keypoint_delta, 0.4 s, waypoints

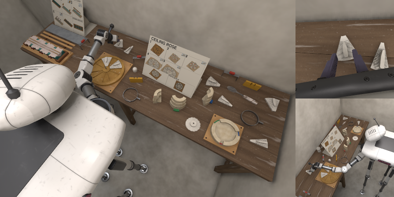R -338 881 1017, 17 77 61, 96 1 -27, 38. Base. Camera 965, -7 89 45, 100 7 0

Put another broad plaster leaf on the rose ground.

R503555528504497502503497499 B500500500
